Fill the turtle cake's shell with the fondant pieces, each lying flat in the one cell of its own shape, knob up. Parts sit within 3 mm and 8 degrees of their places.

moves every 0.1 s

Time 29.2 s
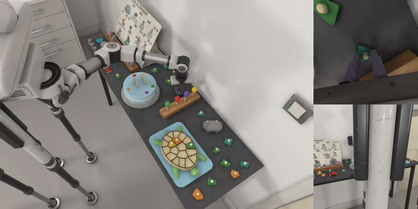C555 R529758453500600500599500513021e440692463

hold
hold
R500500500500500500479
hold
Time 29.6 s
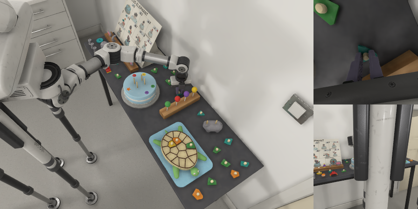C555 R529759453500600500599500513012e440692463

hold
hold
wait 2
R500494500
R499487500
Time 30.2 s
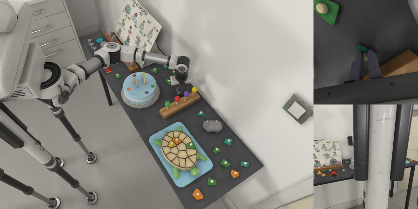C555 R529758453500600500599500513011e440692463

R495473499500503500500
R489462497500507500500
R485451492500510500500
R483446487500512500500
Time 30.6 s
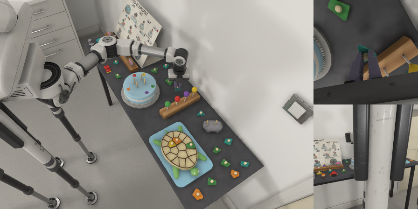C555 R525741451501600501600499503011e437685466

R485445477500515501500
R489448468499518501500
R495458454499520501500
R500469444500520500500e519489489
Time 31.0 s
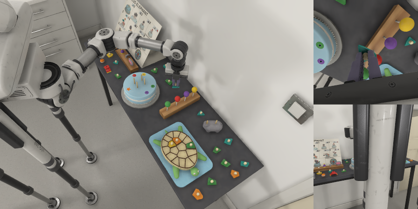C555 R521722436500600500598500479011e436674467

R505483435500521500500e527493483
R509493431500522500500e534497477
R512503430500523500500
R514510430499522500500
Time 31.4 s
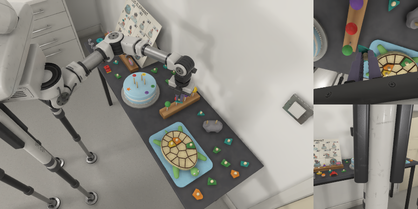C555 R525720409500600501586500450011e448673459

R515517431499522500500
R517520432500521500500
R518524434500521500500
R517526435500520500500
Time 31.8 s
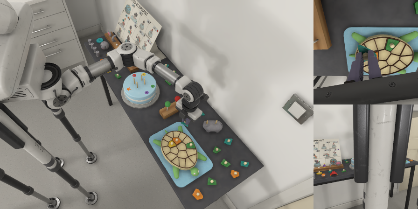C555 R532729382499600501568501427011e464675443

R517529436499518499500
R517530438499516499500
R517530444499513499500
R515528451500511499500
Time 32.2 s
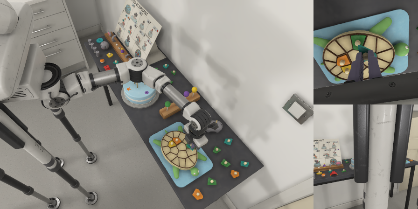C555 R539741358499600500551500414011e475681424

R511523465500508499500
R507517477500505499500
R504510490
hold
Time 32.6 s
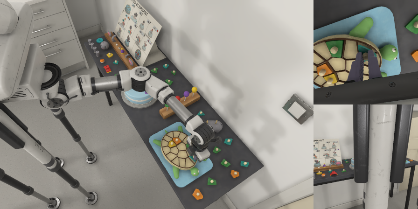C555 R541747349500600500545500411011e478684413

hold
hold
hold
R499504501
R499509501
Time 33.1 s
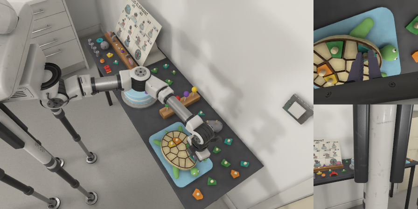C555 R541747349500600500545500411011e478684413

R499510501
R500508500500500500510
R500505500500500500509
hold
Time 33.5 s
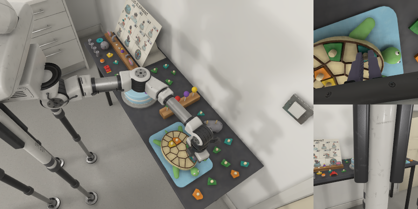C555 R541750350500600500545500411012e478686414

hold
hold
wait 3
R500492500
R499484502
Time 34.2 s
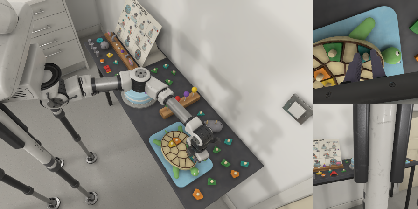C555 R541750350500600500545500411020e478685414

R497476514500501500500e496493514
R494474529500502500509
R491473545500503500500
R488473554500505500500
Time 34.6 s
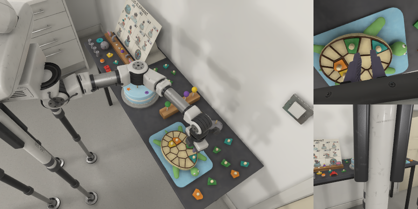C555 R539740360501600500543500410020e475682423

R487474561500506500500
R486475565500506501500
R486478568500506501500
R486481568500507501500
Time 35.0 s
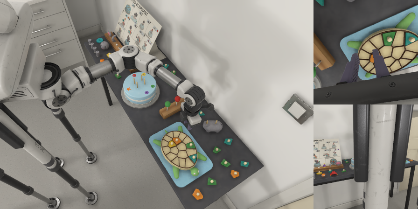C555 R533730385500600500535500406029e464677443

R485484569500508500500
R485487570500508500500
R485491571500507500500e462499534
R486495571500507500500e464502529
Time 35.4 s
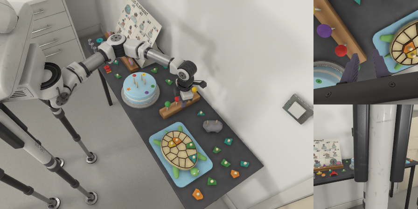C555 R527724414501600500525499403029e449674458

R486502570500507500500
R486510569501508501500
R487520567501507501500
R489529565501506500500
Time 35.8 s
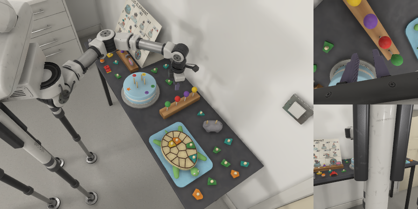C555 R521728441500600500515500401029e435676467

R489537561500506500500
R490540558500506500500
R491541552500505500500
R492538545501503499500
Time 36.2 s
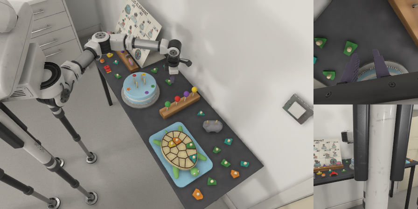C555 R517743465499600499507499400029e427683471

R494530533501502499500
R496521521
R499510510500501500500
hold
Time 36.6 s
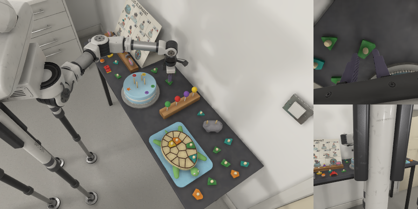C555 R515753475500600500505500400029e425687471

R500500500
hold
hold
R500509500
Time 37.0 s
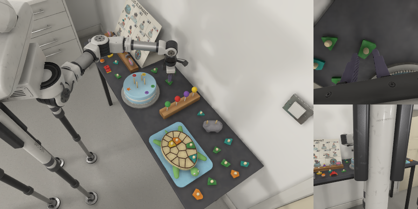C555 R515753475500600500504500400029e425687471

R499517500500500500492
R499518499
R500512500
hold
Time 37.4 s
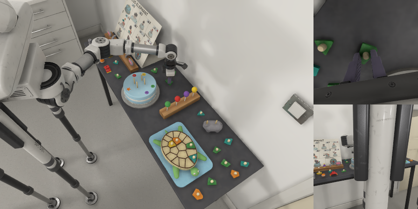C555 R515759475500600500504500400021e425690471

R500502500
hold
R500500500500500500479
hold
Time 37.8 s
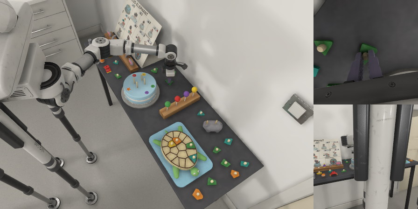C555 R515759475500600500504500400011e425690471

hold
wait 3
R500495500
R500488498500501500500e499499501
R501476490500506500500e499492502
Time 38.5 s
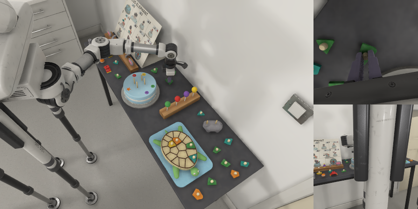C555 R515756474500600500503500400011e425690471

R503467479500512500500
R505457468501518500500
R506454459500523500500
R506453452500528500500
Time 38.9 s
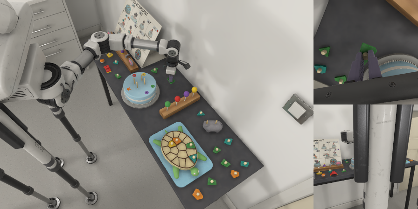C555 R517739461500600500476500403011e427682471

R508455446499532500500
R509461441500535500500
R511467438500537500500
R513478434500539501500
